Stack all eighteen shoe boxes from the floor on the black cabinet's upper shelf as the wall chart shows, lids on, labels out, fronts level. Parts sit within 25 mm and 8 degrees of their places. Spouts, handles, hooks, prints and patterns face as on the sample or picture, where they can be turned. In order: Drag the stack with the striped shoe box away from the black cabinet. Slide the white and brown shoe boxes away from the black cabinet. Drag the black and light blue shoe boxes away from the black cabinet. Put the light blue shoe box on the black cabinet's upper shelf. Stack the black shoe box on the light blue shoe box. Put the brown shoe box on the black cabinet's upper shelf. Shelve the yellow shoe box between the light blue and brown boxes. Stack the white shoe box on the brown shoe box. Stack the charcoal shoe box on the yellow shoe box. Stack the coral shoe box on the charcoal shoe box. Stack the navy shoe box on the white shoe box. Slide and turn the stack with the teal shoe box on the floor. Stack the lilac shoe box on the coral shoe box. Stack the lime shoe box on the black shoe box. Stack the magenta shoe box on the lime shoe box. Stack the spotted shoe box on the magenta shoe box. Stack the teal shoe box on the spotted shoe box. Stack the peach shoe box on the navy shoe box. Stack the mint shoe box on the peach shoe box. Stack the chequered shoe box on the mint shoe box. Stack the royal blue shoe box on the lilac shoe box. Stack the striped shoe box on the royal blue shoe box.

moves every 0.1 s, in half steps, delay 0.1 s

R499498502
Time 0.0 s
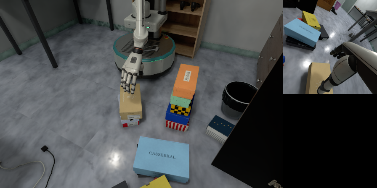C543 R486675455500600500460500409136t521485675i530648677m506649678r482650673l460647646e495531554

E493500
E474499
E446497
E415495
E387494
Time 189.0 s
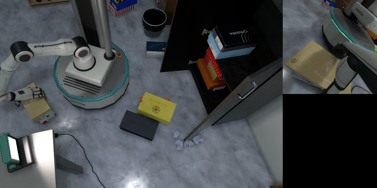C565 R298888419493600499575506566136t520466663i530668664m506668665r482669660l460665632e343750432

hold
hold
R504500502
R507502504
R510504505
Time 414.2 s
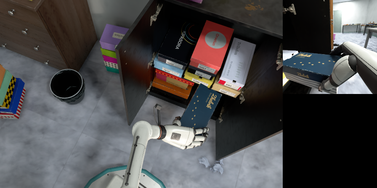C567 R563786330549573547584475452123t521493677i530641679m505634679r482634672l461637651e480727213

R598450500502484497500r500498500
R589452490502486497500
R581452485502488497500
R562460485502490497500r500502500
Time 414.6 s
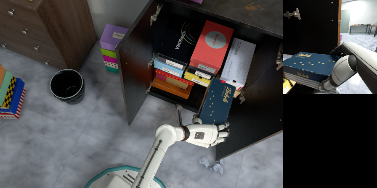C567 R584776331542573553589476462123t521493677i530641679m505634679r482634672l461637651e477727215

R544470489503494495500
R523482493
Rr500498500
hold
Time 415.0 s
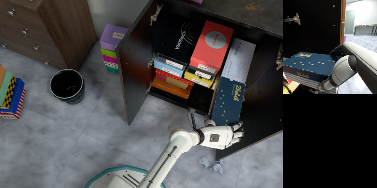C567 R594770328540572556591474468123t521493677i530641679m505634679r482636672l461637651e476727216

hold
Rr500502500
hold
hold
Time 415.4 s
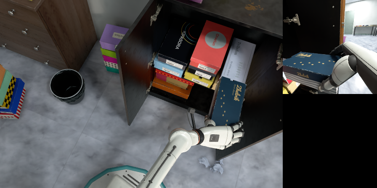C567 R594770328541572556591474467123t521493677i530641679m505634679r482635672l461637651e476727216

R499500497t501529503r500498500
hold
hold
Rr500502500
R500498500502498501500
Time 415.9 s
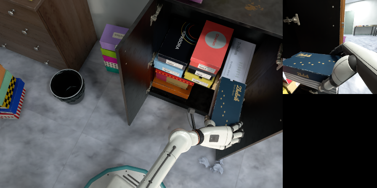C567 R594770328541572556591474467123t521493677i530641679m505634679r482634672l461637651e476727216

R500498504502500501500
R501498510i499483503r500498500
R503498523501504498500
R508498533501506498500
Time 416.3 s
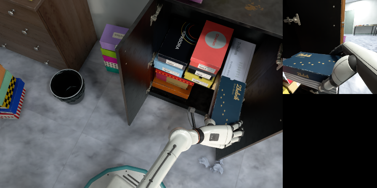C567 R594770330541572556591474466123t521493677i530641679m505634679r482634672l461637651e477727217

R511500544501506498500r500502500
R515504553503506499500
R522506562
R525506564r500498500
